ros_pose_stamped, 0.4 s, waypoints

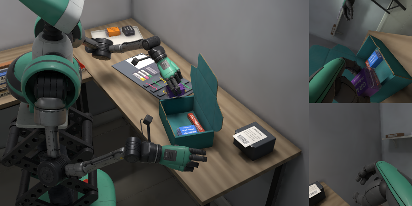R 516 -434 194, 74 35 -58, 63 -66 40, 24, tips 15 27 124, 24 66 125, 6 66 125, -10 41 66, -21 39 59. L 522 24 137, 43 -9 -90, -15 97 -17, 50, tips 13 -12 124, 24 -76 125, 6 -77 125, -10 -43 56, -22 -42 51. Base. Camera 250 -1339 1120, 11 79 -61, 99 -13 0
right_pose: {position: {x: 0.5162, y: -0.4340, z: 0.1940}, orientation: {x: 0.788, y: 0.411, z: 0.458, w: 0.017}}
right_gripper: {position: 0.0241}
right_thumb: {thumb_x: 0.0147, thumb_y: 0.0271, thumb_z: 0.1241}
right_index: {index_x: 0.0239, index_y: 0.0663, index_z: 0.1253}
right_middle: {middle_x: 0.0060, middle_y: 0.0661, middle_z: 0.1252}
right_ring: {ring_x: -0.0097, ring_y: 0.0406, ring_z: 0.0661}
right_little: {little_x: -0.0215, little_y: 0.0391, little_z: 0.0595}
left_pose: {position: {x: 0.5223, y: 0.0236, z: 0.1368}, orientation: {x: -0.092, y: 0.970, z: -0.065, w: 0.215}}
left_gripper: {position: 0.0496}
left_thumb: {thumb_x: 0.0131, thumb_y: -0.0121, thumb_z: 0.1243}
left_index: {index_x: 0.0235, index_y: -0.0760, index_z: 0.1251}
left_middle: {middle_x: 0.0063, middle_y: -0.0774, middle_z: 0.1249}
left_ring: {ring_x: -0.0099, ring_y: -0.0431, ring_z: 0.0556}
left_little: {little_x: -0.0217, little_y: -0.0416, little_z: 0.0511}
base: {forward: 0.0000, left: 0.0000, turn_left: 0.000}

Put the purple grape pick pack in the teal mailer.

right_pose: {position: {x: 0.5161, y: -0.4342, z: 0.1940}, orientation: {x: 0.788, y: 0.411, z: 0.458, w: 0.016}}
right_gripper: {position: 0.0243}
right_thumb: {thumb_x: 0.0146, thumb_y: 0.0271, thumb_z: 0.1249}
right_index: {index_x: 0.0241, index_y: 0.0666, index_z: 0.1256}
right_middle: {middle_x: 0.0060, middle_y: 0.0662, middle_z: 0.1253}
right_ring: {ring_x: -0.0098, ring_y: 0.0401, ring_z: 0.0660}
right_little: {little_x: -0.0213, little_y: 0.0391, little_z: 0.0595}
left_pose: {position: {x: 0.5280, y: -0.0477, z: 0.1246}, orientation: {x: -0.070, y: 0.979, z: -0.084, w: 0.174}}
left_gripper: {position: 0.0347}
left_thumb: {thumb_x: 0.0141, thumb_y: -0.0265, thumb_z: 0.1226}
left_index: {index_x: 0.0235, index_y: -0.0696, index_z: 0.1243}
left_middle: {middle_x: 0.0060, middle_y: -0.0696, middle_z: 0.1231}
left_ring: {ring_x: -0.0101, ring_y: -0.0430, ring_z: 0.0555}
left_little: {little_x: -0.0212, little_y: -0.0411, little_z: 0.0515}
base: {forward: 0.0001, left: 0.0001, turn_left: 0.000}
